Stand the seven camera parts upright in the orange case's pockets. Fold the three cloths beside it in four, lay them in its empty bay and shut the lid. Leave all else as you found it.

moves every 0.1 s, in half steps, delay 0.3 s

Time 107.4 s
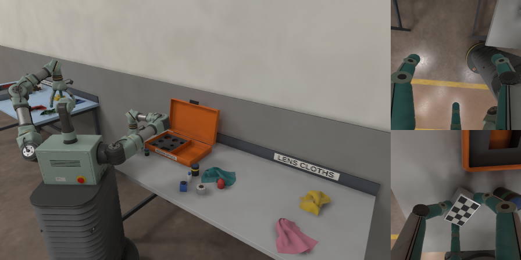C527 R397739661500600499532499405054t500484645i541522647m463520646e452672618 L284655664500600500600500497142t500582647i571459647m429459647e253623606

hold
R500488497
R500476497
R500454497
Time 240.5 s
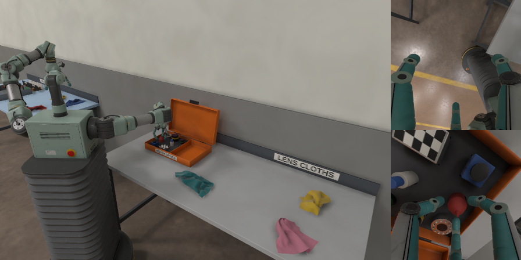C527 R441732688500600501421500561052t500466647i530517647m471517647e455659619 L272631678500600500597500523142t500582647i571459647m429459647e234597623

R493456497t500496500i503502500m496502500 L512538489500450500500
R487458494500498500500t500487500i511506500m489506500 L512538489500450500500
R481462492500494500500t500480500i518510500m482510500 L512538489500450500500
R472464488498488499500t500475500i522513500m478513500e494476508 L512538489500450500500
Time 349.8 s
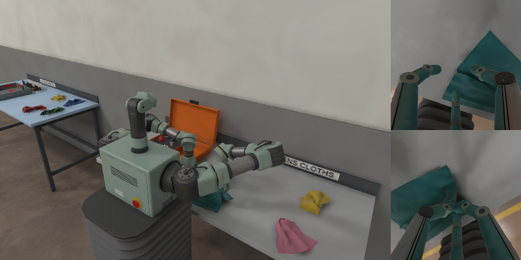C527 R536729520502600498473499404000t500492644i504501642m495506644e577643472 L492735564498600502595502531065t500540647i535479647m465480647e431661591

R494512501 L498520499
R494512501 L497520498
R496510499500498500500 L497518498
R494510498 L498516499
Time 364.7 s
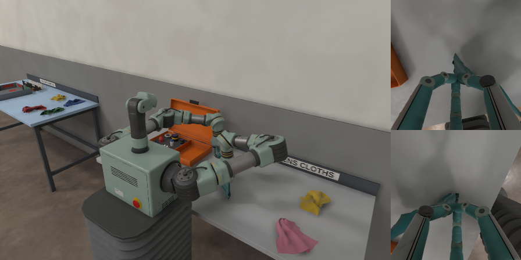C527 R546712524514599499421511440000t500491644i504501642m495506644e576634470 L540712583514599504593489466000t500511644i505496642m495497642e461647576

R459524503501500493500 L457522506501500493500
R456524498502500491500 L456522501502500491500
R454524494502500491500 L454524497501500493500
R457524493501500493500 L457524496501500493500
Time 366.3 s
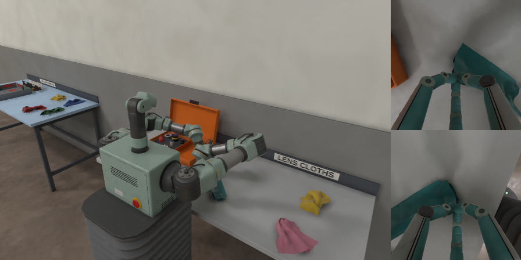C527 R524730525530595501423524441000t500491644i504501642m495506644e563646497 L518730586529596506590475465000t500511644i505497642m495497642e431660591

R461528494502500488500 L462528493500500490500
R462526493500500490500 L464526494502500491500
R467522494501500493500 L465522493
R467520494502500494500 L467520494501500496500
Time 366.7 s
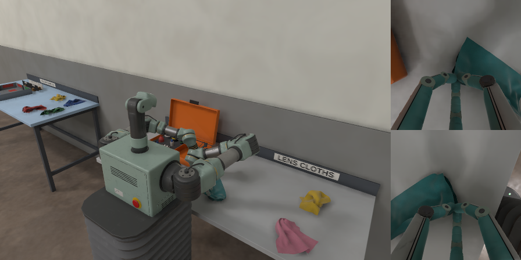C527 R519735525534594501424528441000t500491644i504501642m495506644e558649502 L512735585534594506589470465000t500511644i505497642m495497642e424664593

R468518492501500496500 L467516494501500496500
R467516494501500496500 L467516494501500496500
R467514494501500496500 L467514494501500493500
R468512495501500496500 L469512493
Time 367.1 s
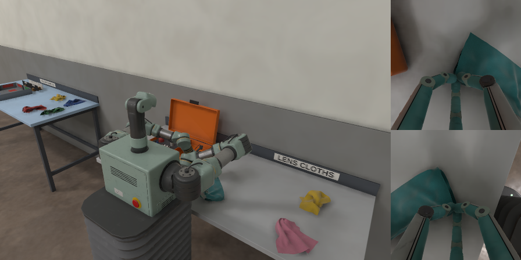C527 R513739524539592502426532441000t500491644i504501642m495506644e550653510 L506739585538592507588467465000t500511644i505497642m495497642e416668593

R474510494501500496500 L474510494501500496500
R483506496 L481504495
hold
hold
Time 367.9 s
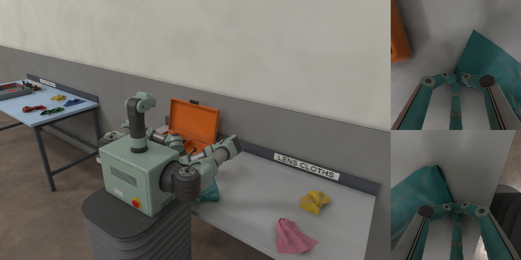C527 R507742523542591502427535441000t500491644i504501642m495506644e543657515 L500742584541591507586464465000t500511644i505497642m495497642e409670594

hold
L502498497
R502498497 L504498495
hold
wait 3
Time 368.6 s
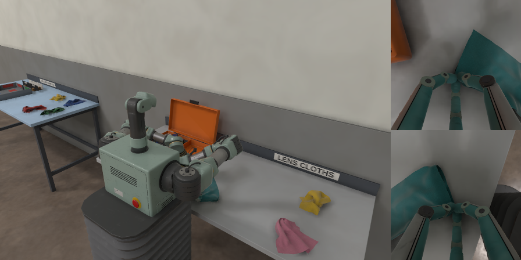C527 R507742523542591502427535441000t500491644i504501642m495506644e543657515 L500742584541591507586464465000t500511644i505497642m495497642e409671593

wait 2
Li488507493
R499496494t500505497i495499497m505494495 L498496499t500495497i495503497m505503497
Rt500491501i509507503m492502501 Lt500507500i508496502m491495502
R497496495t500482502i518512504m482507503 Lt500516502i518490504m482490504
R497496495500500503500t500482502i518512504m482509503 L497494498500500503500t500517502i520489504m480489504
R495494496 L496492499t500512502i514492503m487492503
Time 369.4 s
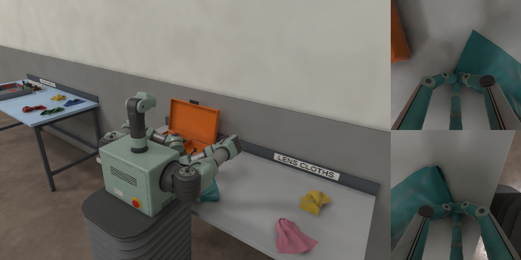C527 R507742523542591502427535441000t500490644i506502642m493505643e544657515 L500742584541591507586464465001t500512644i506496643m494496642e409671593

R497494495499500504500 L496492499499500504500t500504501i506497501
R495492496499500504500 L494492498499500504500
R494492495499500504500 L494492498499500504500
R494494495499500504500 L494494498501500506500
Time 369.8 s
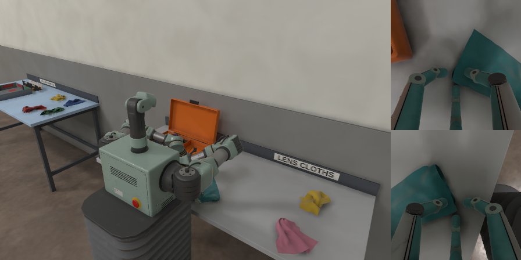C527 R506742523541591502427534441037t500472646i522513646m477513646e544657515 L499742584540591507587464465039t500528646i524486646m476486646e409670594

R497494495 L496494499
R497496495500500503500 L497494498
R498496496500500503500
Rt500496500i504503500m496502500 L498494496500500503500t500504500i503498500m496498500
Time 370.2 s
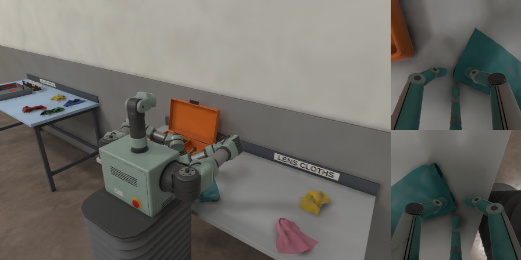C527 R505741522539592501426532441040t500472646i524513646m476514646e545657514 L498741584538592507588467465040t500528647i524486647m476486646e409669594

R497488500501500506500t500488500i511507500m489506500 L497488495499500504500t500512500i511494500m489494500
R498478503499500507500 L497478490498500509500i510494500
R495462506499500514500t500492500m493504500 L496464489499500514500
R495450506498500519500 L497450485498500519500
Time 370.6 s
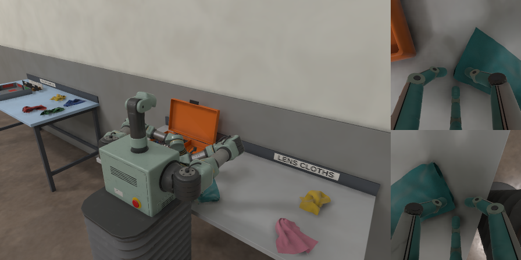C527 R505741522537593501426531441048t500468647i527516646m472516646e545657513 L498741584537593507588468465048t500532647i527485647m472484647e410668594

R497442507498500524500 L498442486497500523500
R501440508498498524500 L500438484497498523500
R514448511497488520500 L496450486497490520500
R528460512496476512500 L487462484496478515500
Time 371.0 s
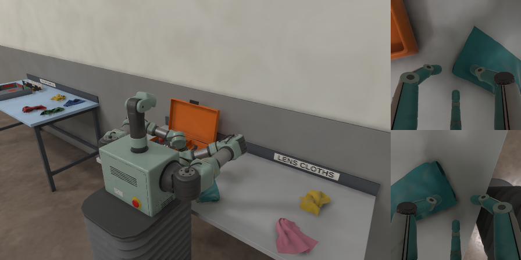C527 R504735523531595500424525441064t500460647i534520646m465520647e548654511 L497736583530595506590474465064t500540647i534480647m465480646e412664594

R540470517495466509500 L478474483495466509500
R551474520495458506500 L475480480495458506500
R555476524495454506500 L475482477495452506500
R558478526495452503500 L479484475495450506500
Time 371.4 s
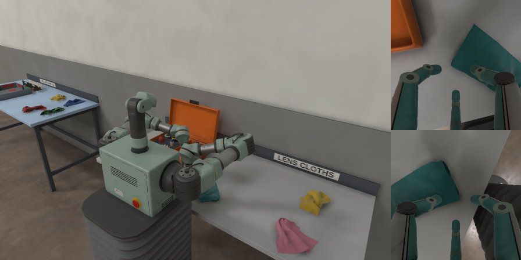C527 R507728526520598501428516433064t500460647i535520646m465520647e557648503 L496728580519598506595483474064t500540647i535480647m465480646e417656594

R558480526495450503500 L482486475493450505500
R558480526495450503500 L483486473493450505500
R558480526495450503500 L483486473493450505500
R557480528495450506500 L483484473495450503500
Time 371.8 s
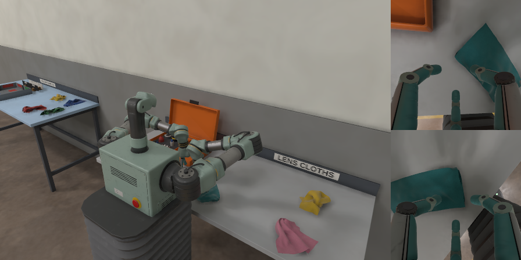C527 R515725530517598502446511416064t500460647i535520646m465520647e563643497 L492726577515599507599485500064t500540647i535480647m465480646e417655594

R557480531495450506500 L486484473496450505500
R553482532495450506500 L488484470495452506500
R552482534495450503500 L491484467493452505500
R550482537495450503500 L495482465493452505500
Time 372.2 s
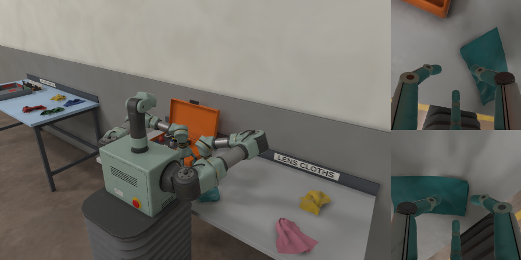C527 R524722535514599503470507405064t500460647i535520646m465520647e566639490 L489724574511599507595487527064t500540647i535480647m465480646e418655594

R546484539495450503500 L496482463493450505500
R544484541496450505500 L497482462493450505500
R540484542496450505500 L500482462493450505500
R539484544496450505500 L501482460495450506500
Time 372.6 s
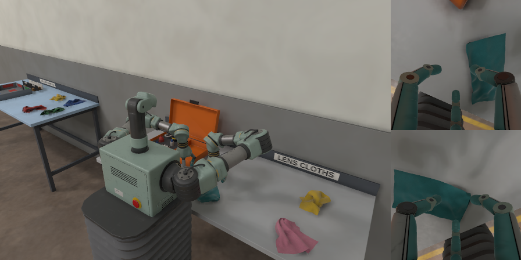C527 R532720541510599503497504400064t500460647i535520646m465520647e568636488 L488722569506600506585491551064t500540647i535480647m465480646e421656594

R536484544495450503500 L505480458496450505500
R533486545495450503500 L508480458495450506500
R528486545495450503500 L511480458495452503500
R523486544496452505500 L512480459493452505500
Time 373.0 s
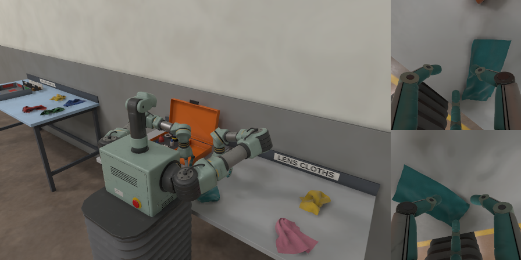C527 R539718548507600503523501403064t500460647i535520646m465520647e567635488 L488719563502600504568495573064t500540647i535480647m465480646e425656593

R519486541496456505500 L514482463495456503500
R515488535496462505500 L513484467495462503500
R512492527496470502500 L511486473496472502500
R506494518499480502500 L508490481499480502500
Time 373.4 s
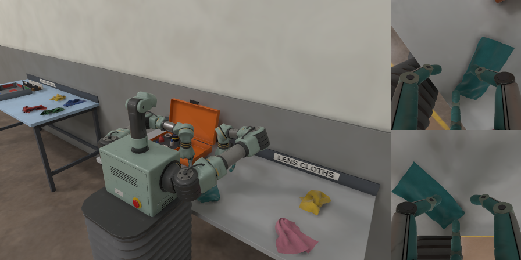C527 R542716554504600502545499411064t500460647i535520646m465520647e565635491 L490717557499600502550499587064t500540647i535480647m465480646e429657592

R503496510500488500500 L504492488499488502500
hold
hold
hold
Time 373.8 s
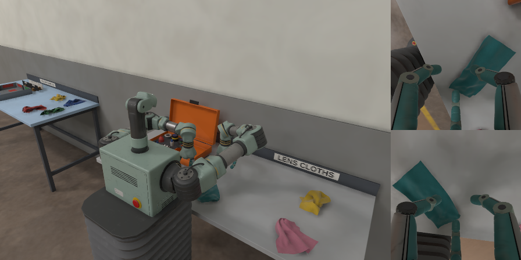C527 R544715559503600500558499419064t500460647i535520646m465520647e563635494 L492715553498600500536501593064t500540647i535480647m465480646e434658591

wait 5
L496498499
hold
hold
L498498499
hold
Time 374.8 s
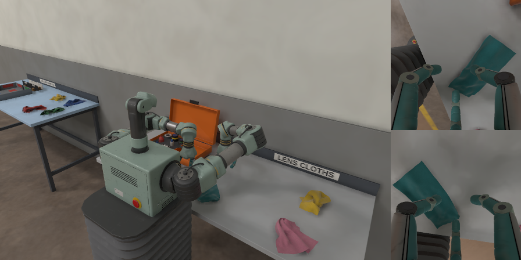C527 R544715559503600501560499420064t500460647i535520646m465520647e563635494 L492715553497600499534501594064t500540647i535480647m465480646e434658590

hold
R494504498t500497500i503501500m497502500 L502504497t500503500i503498500m498499500
R491514498 L507514495
R481532498499498502500 L515534494500502497500m498499500
R474550497499498504500 L522552495501502496500
R464570497499498504500 L529572492501502496500
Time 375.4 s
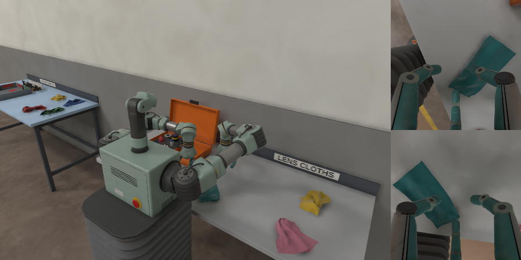C527 R544715559503600501560499420065t500459647i535520646m465520647e563635494 L492715553497600499534501594065t500541647i535480647m465479646e434658590

R458584498501498506500 L535584492502504494500
R458582498499498504500 L533582491
R466574498499498504500 L526574493502502494500
R477562497 L518562494501502496500
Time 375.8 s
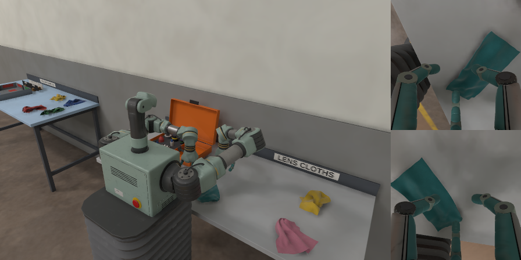C527 R540724559501600500560499420070t500457647i537521646m463522646e562642497 L496724553499600500535501594070t500543647i537478647m463479646e437665589

R485556496 L511554496
R493548497 L504548498
R494542498 L501542498
R497534498 L500534497
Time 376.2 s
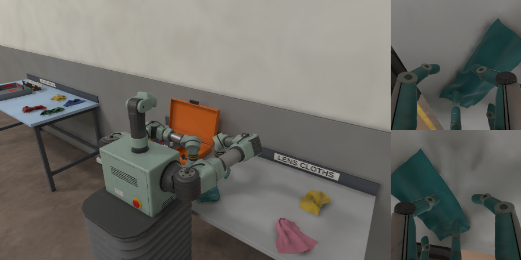C527 R535736559499600499561500421070t500457647i537521646m463522646e561650499 L500736552501600500537499593070t500543647i537478647m463479646e439673587

R497526498 L498526499
R498520499 L498520499
R498516499 L498516499
hold
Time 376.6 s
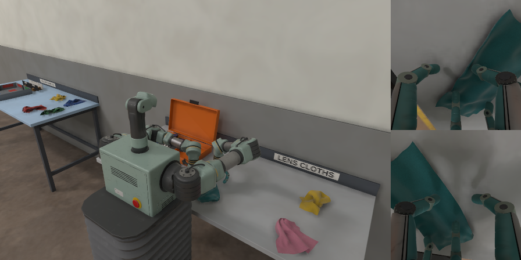C527 R535743559498600499561500421070t500457647i537521646m463522646e560654500 L501743552502600500537499593070t500543647i537478647m463479646e439677586

hold
hold
Lt500499500
R497500498t500506499i493496499m507496499 L501502498t500494499i494504499m506504499
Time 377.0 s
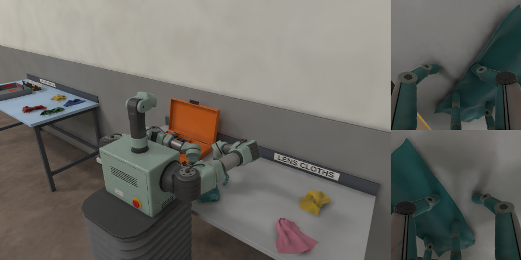C527 R535745559499600499561500421070t500457647i537521646m462522646e560655500 L501745552502600500537499593070t500543647i537478646m463479646e439678585

Rt500513498i485491497m515491497 Lt500488497i486508497m514508497
R495500496t500518495i478487493m522487493 L503502500t500482496i478513494m522512494
R497500498t500517496i480489494m520488494 L501500498t500483495i479512493m520511493
R497498498t500514497i485492495m515492495 L501498498t500486497i484509495m516509495
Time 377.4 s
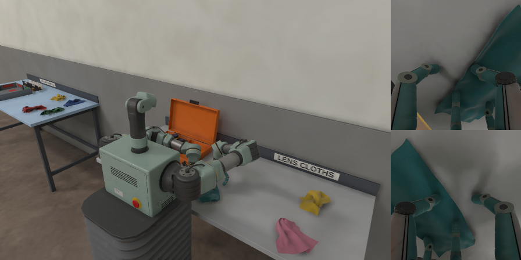C527 R535745559499600499561500421065t500460646i535520646m465520646e560655500 L501745552501600500537499593065t500540646i536480646m465480646e439678585

R494496498t500506500i495498500m505497500 L502496497t500493499i494503499m506504499
Rt500501501i500500502m500500502 Lt500498501i500500502m500500502
R494496498t500496502i505503504m495503504 L503496500t500503503i505497504m495497504
Rt500494503i509505504m492505504 Lt500507504i509495505m491495505
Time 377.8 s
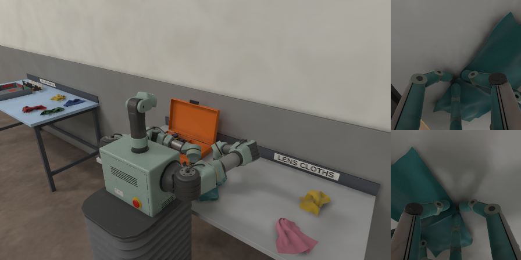C527 R534746559498600499561500421016t500480642i512507640m487507640e560656500 L501746552502600500537499593016t500519642i512493640m488493640e439678585

R495498496t500492504i511506505m490506505 L503498500t500509504i511494505m489494505
Ri506503503m495503503 Lt500505502i507496503m493496503
R495498496t500497502 L501498498i503498502
Rt500502500i495497499m504498499 L501500498t500502501m498499501
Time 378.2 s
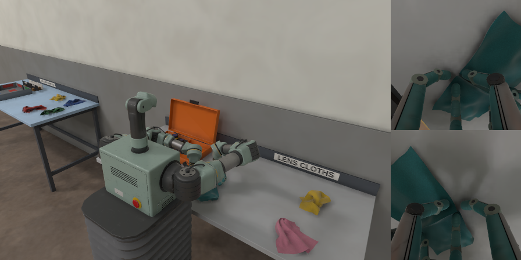C527 R534745559499600499561500421028t500476644i518511644m482511644e560656501 L502745552502600500537499593027t500523645i518490644m482490644e440678585

R496500499t500505499i493496498m506496498
Rt500504499m505497499
Ri498499500m502499500 Lt500501501m499499501
hold
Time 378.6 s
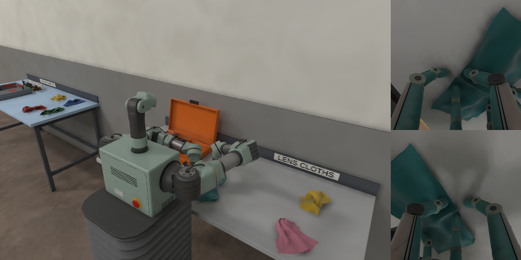C527 R533745558498600500561501421033t500474646i521512646m480512646e560655501 L502745552502600500537499593037t500527646i523487646m477487646e440678585

Rt500500501i502501501m499501501
Rt500499501m498501501
hold
Ri501501501
Lt500499500i499500500m500501500
R498500496i501501501 L500502500t500494498i494503498m506504498
Lt500490496i488507495m512507495
R497500498t500503499i495497498m503498499 L501502498t500485494i482511491m518510491
R495500496t500507497i490494495m509495496 L501498498t500486494i483510491m517510491
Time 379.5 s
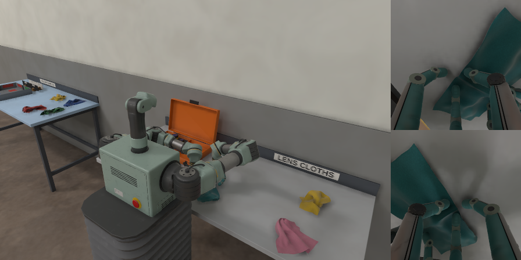C527 R533745559498600500561501421027t500477646i519511646m482511645e560656501 L503745552502600500537499593037t500526647i523487647m477487647e440678585

Rt500512495i484490491m515491492 Lt500490496i488507494m512507494
R495498496t500513495i484491491m516490491 L503496500t500494498
R494496498 Lt500494498i494503498m505503498
Rt500506498i493496497m507496497 L503498500t500493498m506504498
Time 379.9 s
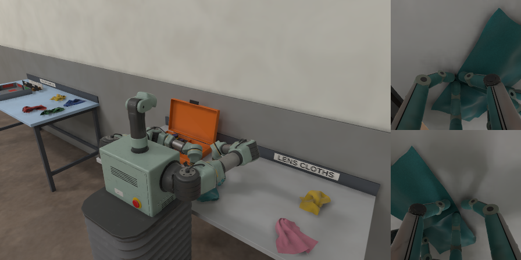C527 R533745558498600499561501421016t500482644i513508643m487508644e560656501 L503745552502600500537499593001t500512641i506496639m494497639e441678585

Rt500506498i493497497m507496497 Lt500492497i492504497
R496498499t500507497m508495496 L501498498i491505496m507505496
R494498498t500508497i491496496m509495495 L501498498t500491496m508505496
L503498500t500490496i490505495
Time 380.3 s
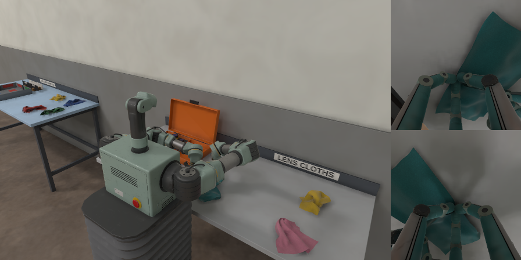C527 R532745558498600499561500421000t500489642i506502640m495503640e560656501 L504745552502600500537499593000t500511643i506497640m495497640e441678584

Rt500508496 L503498500m509505495
R495498496t500509495i490495494m510494494 Lt500489495i489506494m509506495
Rt500509496 L502498497i489507493m510507494
R494498498
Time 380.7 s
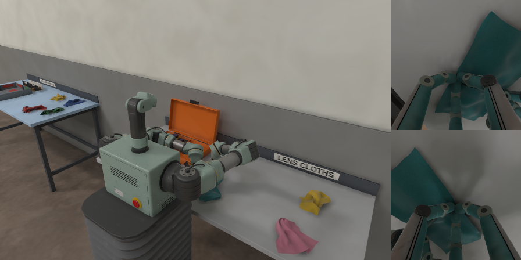C527 R532745558499600499561500421000t500489643i505502641m495503641e559656501 L504745552502600500537499593000t500511644i506496642m495497641e441678584

L501498498t500489494i488507492
Rt500510495i489494494m511493494 Lt500488494
R498498499
Rm511493493
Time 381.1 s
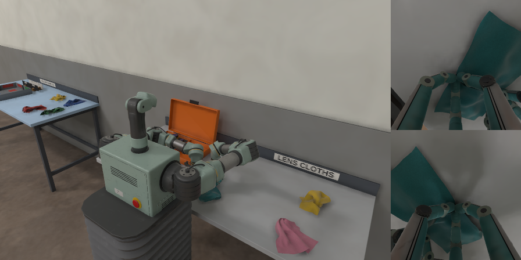C527 R531745558499600499561500421000t500489644i506502641m495504641e559656501 L504745552502600500537499593000t500511644i506496642m495496642e442678584

Ri488494493m512493493 Lm511507493
Rt500511494
hold
Rm512493492
Rt500512494
hold
Ri487494492
hold
R500498497 L500498497
R500492497502500501500 L500492497501500498500
R500484497500500503500 L500484497
R498474499 L498474499500500497500
R498468499500500503500 L498468499500500497500
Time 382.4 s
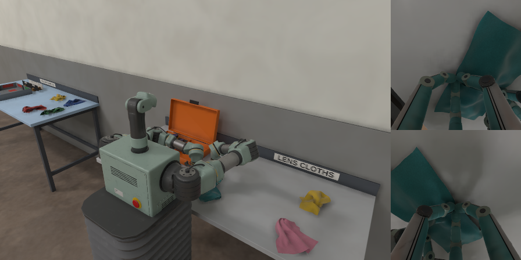C527 R531745558498600499561501421000t500489645i506502642m495503643e559655501 L505745552502600500537499593000t500510644i506496642m495496642e442678584

R497466498500500503500 L498466499501500496500
R497466498499500504500 L498466499
R498464499 L498466499
R498464499 L498464499500500497500
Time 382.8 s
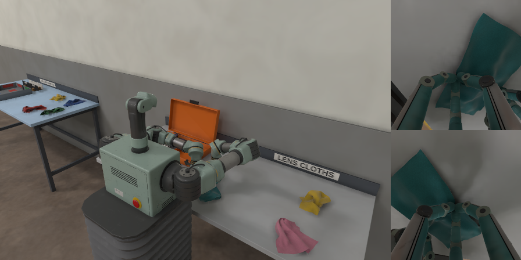C527 R531741558497600500561502421000t500489645i506502642m495503643e560653500 L505741552503600500537498593000t500510645i506496642m495496642e441676585

R498464499499500502500 L498464499501500496500
R497466498499500504500 L498466499
R498468499 L498468499
R500472497 L498472499501500498500
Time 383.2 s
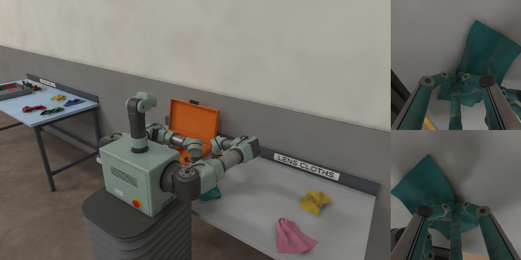C527 R531736558495600499561502421000t500489645i506502642m495503643e561650499 L505736552505600501537497593000t500510645i506496642m495496642e441673586

R500480497499500502500
hold
hold
hold
